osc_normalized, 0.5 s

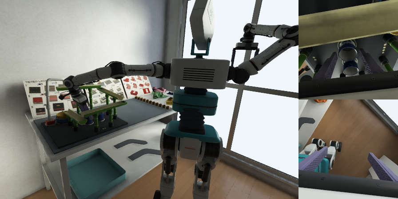R 300 -322 1225, 0 0 -100, 0 -100 0, 128. L -152 686 873, 29 -16 -94, 50 87 1, 70. Base. Camera -975 52 1285, 93 24 -28, 25 -97 3

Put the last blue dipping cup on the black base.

[0.000, 0.000, 0.000, 0.000, 0.000, 0.000, -1.00, 0.177, -0.101, 0.468, 0.000, 0.000, 0.000, -0.10, 0.000, 0.000, 0.000]
